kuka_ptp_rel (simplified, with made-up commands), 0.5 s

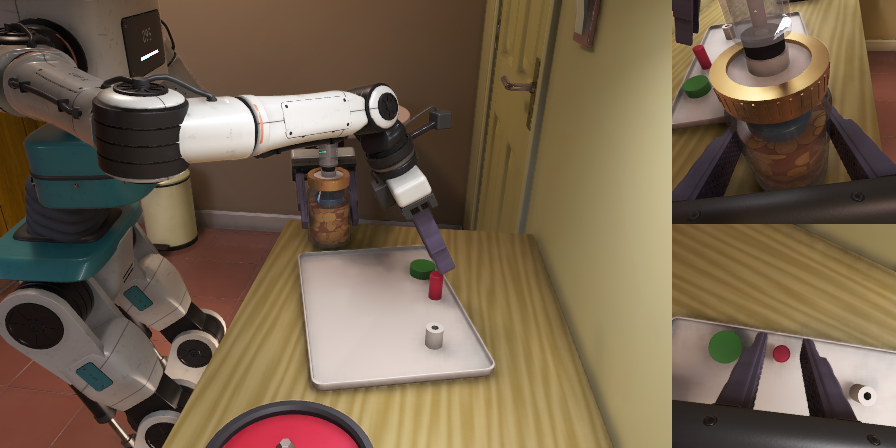R joints 84 47 -90 89 -111 64 40, 622 -256 78, 44 5 -90, 12 -99 0, 36. L joints 27 21 -36 97 80 -63 127, 456 -55 49, 8 -88 -47, -100 -9 0, 83. Torso joints 316. Camera 451 -967 481, 2 90 -44, 100 -2 -1

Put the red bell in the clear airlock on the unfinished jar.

R: PTP_REL {A1 -1.89, A2 -0.58, A3 -0.53, A4 -1.02, A5 -1.37, A6 -1.91, A7 0.34}
R: GRIP(16.3)
L: GRIP(81.7)
